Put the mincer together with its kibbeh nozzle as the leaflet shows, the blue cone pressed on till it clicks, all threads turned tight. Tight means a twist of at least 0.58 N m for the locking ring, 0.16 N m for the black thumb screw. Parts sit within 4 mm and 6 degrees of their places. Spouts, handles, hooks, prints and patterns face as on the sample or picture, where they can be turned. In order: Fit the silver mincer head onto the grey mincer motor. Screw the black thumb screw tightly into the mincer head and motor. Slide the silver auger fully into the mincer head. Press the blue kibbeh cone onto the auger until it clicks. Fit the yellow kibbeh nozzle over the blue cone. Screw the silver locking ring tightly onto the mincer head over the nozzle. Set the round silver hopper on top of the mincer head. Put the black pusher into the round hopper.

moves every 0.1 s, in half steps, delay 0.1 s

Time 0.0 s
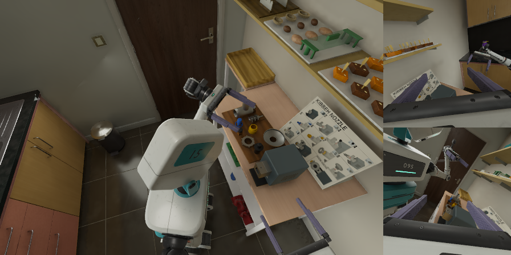C555 R565684283472520594588466534128e527712195 L543649361581517444442506419128e507701435

hold
R500494500 L500494500
R500480500e500482500 L500480500e499480502
R500464500e500464500 L500466500e500464500
R500456500e500456500 L500458500e500458500
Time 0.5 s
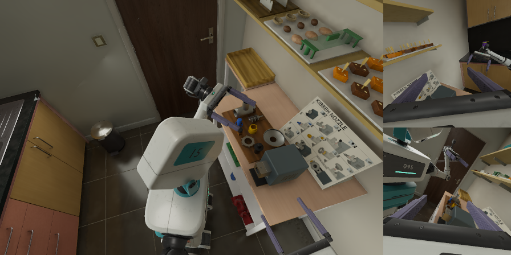C555 R565679283472520594588466534128e527708195 L543644361581517444442506419128e506696436

R500460500e500460500 L500460500e500460500
R500470500e497466500 L500468500e505468496
R500486500 L500484500
L500498500
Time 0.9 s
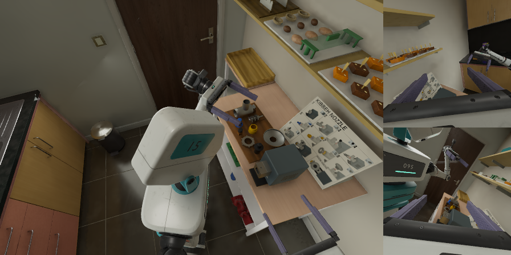C555 R564673283472520594588466534128e527701195 L543638361581517444442506419128e507690435

hold
hold
hold
hold
B500500496
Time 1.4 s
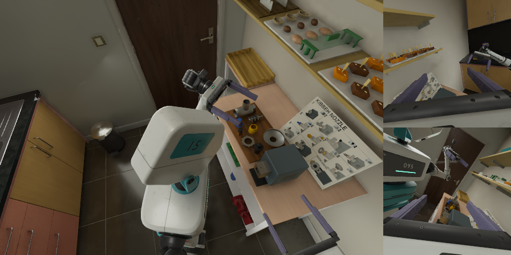C555 R565673283472520594588466534128e527701195 L543638361581517443442506419128e507690435

B499500489
B499500480
B498500472
R500500497 L501500498 B497500464
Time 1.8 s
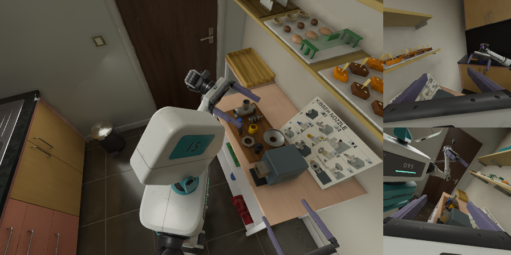C555 R563673279476520595589466530128e523701193 L545638357578517440438506421128e511690434

B497500456
B497500449
L501500498 B496500443
B496500437
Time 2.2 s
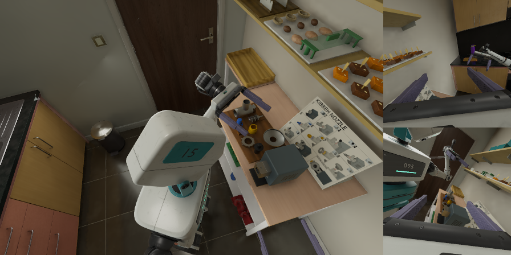C555 R556673263492520598593466515128e501701185 L551638343567517428426506433128e531690424

B495501432
B495501428
B495500424
R498500499 B495500421
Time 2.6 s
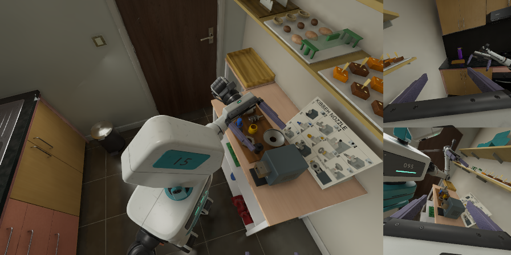C555 R543673244513520597594466494128e472702180 L556638324550517415413506450128e554690407

R499500498 B495500419
B494501419
B494501419
B495500420
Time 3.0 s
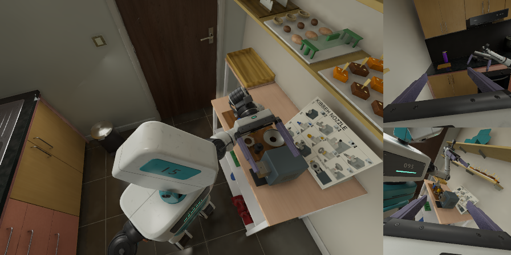C555 R526673229534520592590466474128e446702181 L556638304530517406405506470128e569690389

B495500422
L500500498 B495500425
B495501428
B495501432
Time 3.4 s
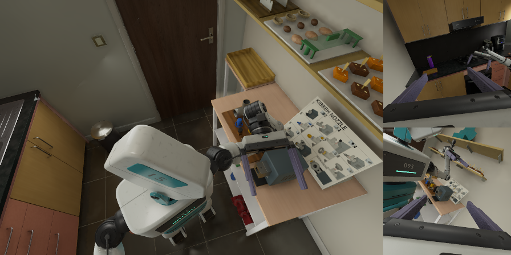C555 R501673216557520580580466451128e409702193 L550638280505517402400506497128e587690355

B496500438
B497500444
B497500450
R503500501 B497500457
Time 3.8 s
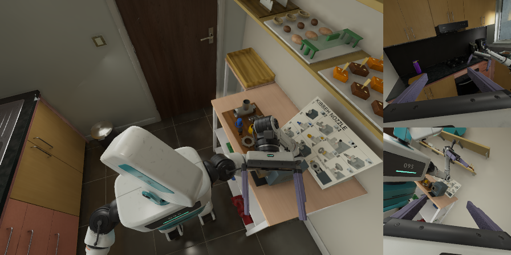C555 R484673211570520568570466438128e388702204 L543638265487517402401506514128e592690333

B497500465
L501500502 B498500473
B499500482
B500500490
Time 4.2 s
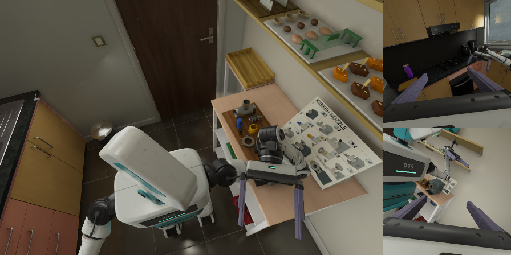C555 R475673210576520562565466432128e379702211 L538638259479517404403506523128e594690322

R503500501 L501500502 B499500497
B494500500
B488500501
B481500500
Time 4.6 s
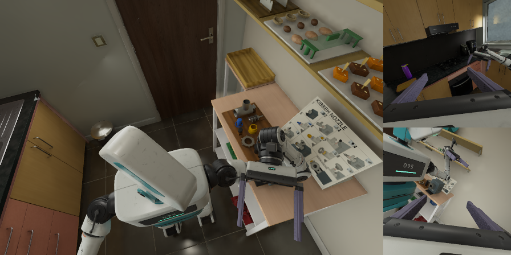C555 R474673212576520562565466432128e378702214 L538638261478517404403506523128e593690323

B475500500
B468500500
B462500500
B457500500
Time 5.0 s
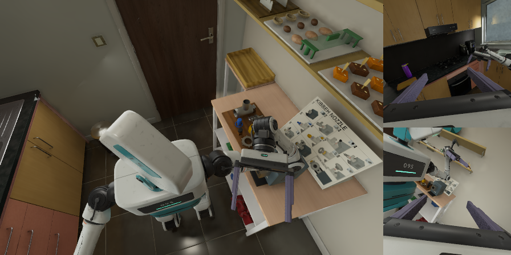C555 R471673223576520562565466432128e376701223 L535638272478517404403506523128e591690332

B452500501
B448500501
B443500500
B439500500
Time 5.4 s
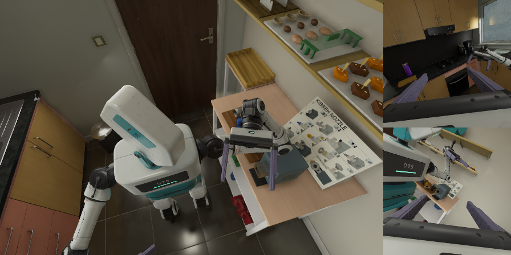C555 R465673247576520562565466432128e369702249 L528638296478517404403506523128e583690358

B436500501
B433500501
B431500500
B430500500
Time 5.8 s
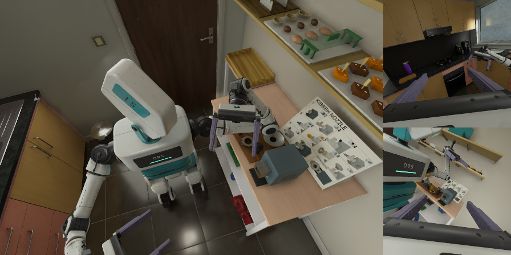C555 R458673272576520562565466432128e363702270 L521638321479517404403506523128e577690379

B429500501
B428500501
B428500501
B429500500
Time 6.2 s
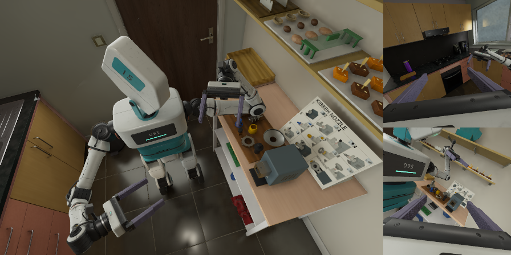C555 R448673306576520562565466432128e352702307 L511638356479517404403506523128e566690418

B431500500
B434500501
B436500501
B439500500
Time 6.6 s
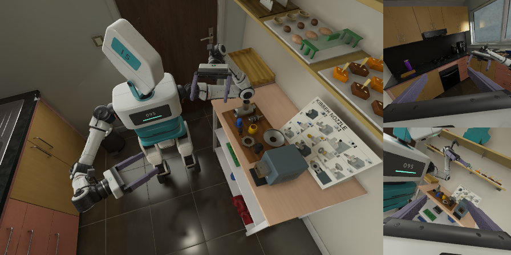C555 R441673331576520562565466432128e346702329 L504638381479517404403506522128e560690440

B443500500
B447500501
B452500501
B457500500
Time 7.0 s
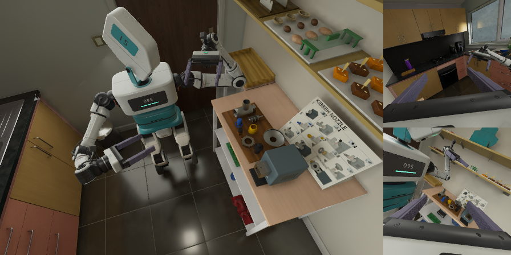C555 R433673358576520562565466432128e338702359 L497638408479517404403506522128e551690470

B463500500
L501500497 B469500500
B475500500
B481500500
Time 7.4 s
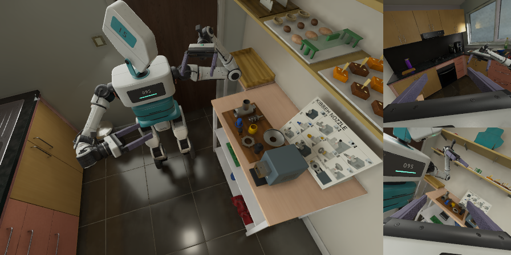C555 R429673371576520562565466432128e334702372 L493638421479517404403506522128e547690483

B487500500
hold
B499500503
B501500508
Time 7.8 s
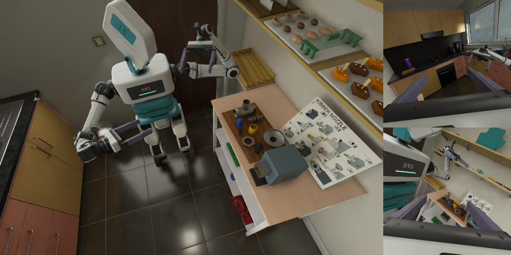C555 R429673375575520563565466432128e333701375 L492638425479517404403506522128e546690487

B502500515
B503500521
B504500528
R502500499 B504500535
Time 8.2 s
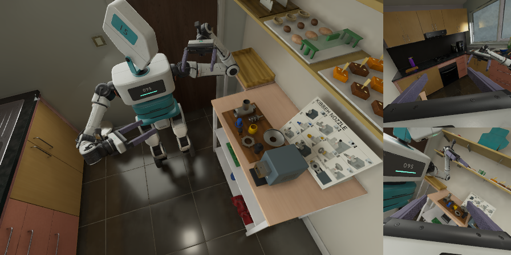C555 R435673375571520567569466437128e340701370 L495638428485517402401506516128e546690494

L501500502 B505500542
B506500547
B507500553
B507501558
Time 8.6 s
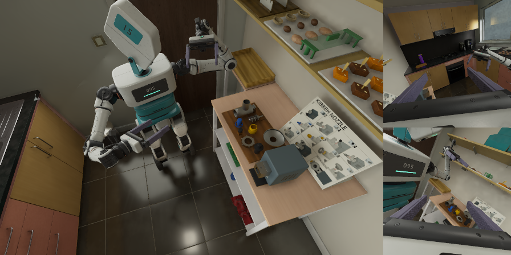C555 R450673377561520577578466447128e356701358 L502638439499517401400506502128e542690511

B508501563
B509501567
B510500571
R502500500 L500500500 B510500575
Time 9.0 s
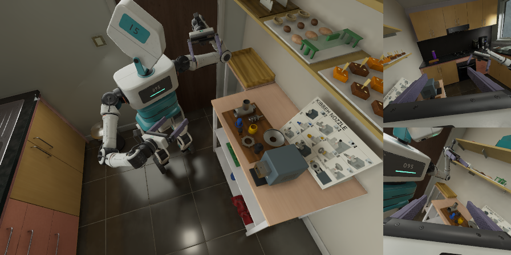C555 R471673384544520588587466464128e383701347 L509638455520517403402506481128e534690534

B510501578
B510501580
B510501581
L500500500 B511501582
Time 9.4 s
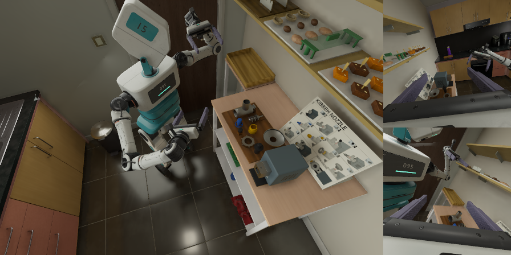C555 R491673396524520595593466484128e408701341 L512638474540517410408506461128e522690553

R498500500500500500500 B511501583
B511501583
B511501582
B510500581
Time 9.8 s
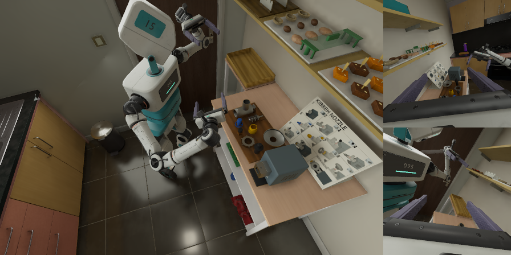C555 R510673415499520598594466508128e444701341 L511638496561517423421506439128e501690575

B510500580
R500500500 B510501577
B510501574
B509501571
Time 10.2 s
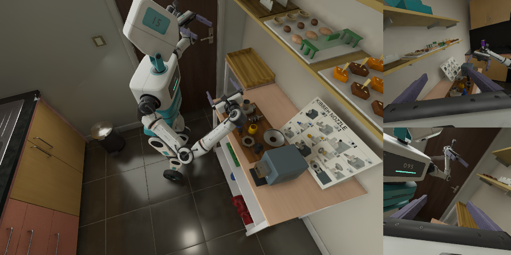C555 R524673440473520594588466533128e485701353 L504638518580517442440506420128e470690592

B509500567
B508500562
L501500499 B508500557
B507501552
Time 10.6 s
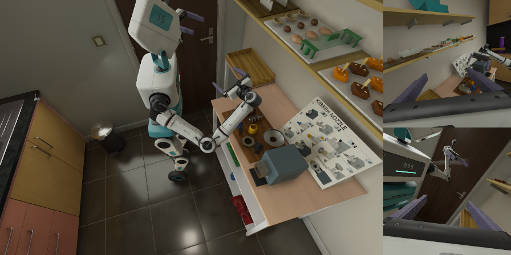C555 R530673457457520588581466547128e504701363 L497638530589517457455506411128e452690598

B506501546
R499500498 B505500540
B504500534
L500500497 B504500528
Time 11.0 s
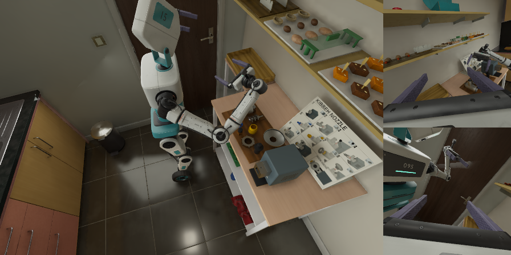C555 R532673472445520581574466558128e520701375 L489638540594517469468506406128e435690600

B503500521
B502500514
R501500497 L502500499 B501500507
hold
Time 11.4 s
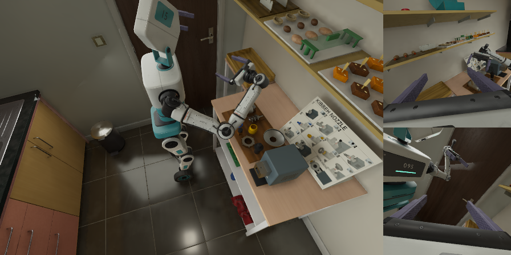C555 R532673478441520578571466562128e527701382 L486638543595517475473506404128e426690600

L502500499
hold
hold
hold
E493499
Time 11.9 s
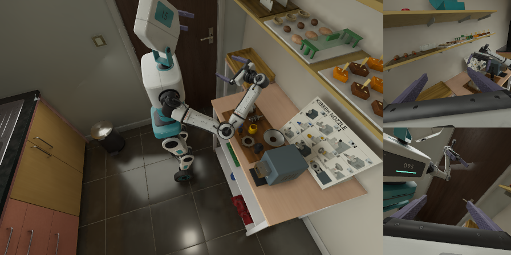C555 R533673477441520578571466562128e527701382 L486638543595517474473506404128e426690600

E473498
E445496
E414493
E386491
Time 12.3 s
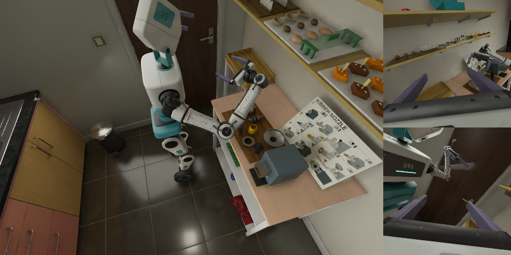C555 R533673477441520578571466562128e527701382 L486638543595517475473506404128e426690600

E363489
E347488
E340487
E342488
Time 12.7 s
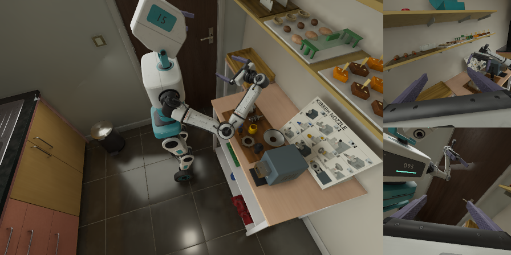C555 R533673477441520578571466562128e527701382 L486638543595517475473506404128e426690600

E352488
E370490
E396492
E427494
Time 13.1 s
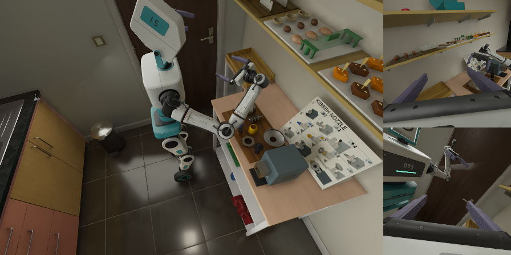C555 R533673477441520578571466562128e527701382 L486638543595517475473506404128e426690600

hold
hold
hold
hold
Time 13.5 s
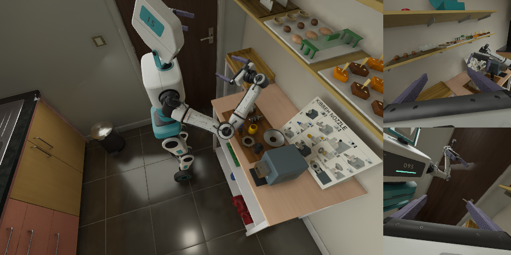C555 R533673477441520578571466562128e527701382 L486638543595517475473506404128e426690600

hold
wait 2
R505508497497506502460
R511518495492514503460
R518530491489520505460
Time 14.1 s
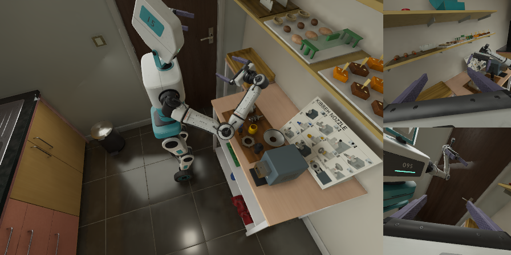C555 R534675477445521580574468559120e526702379 L486638543595517475473506404128e426690600

R523538488485526507461
R527542486483530506500
R527546486481530507500
R527546486481530507500
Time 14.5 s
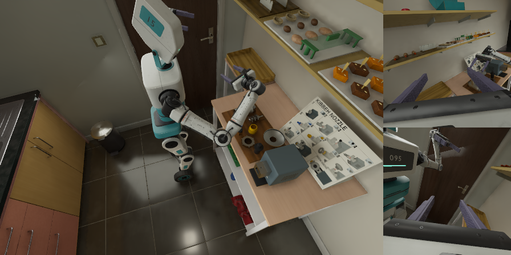C555 R539682474459528587585477547081e522703371 L486638543595517474473506404128e426690600

R528546485481530507500
R527544483481532507500
R527546483481532507500
R528546480481530507500
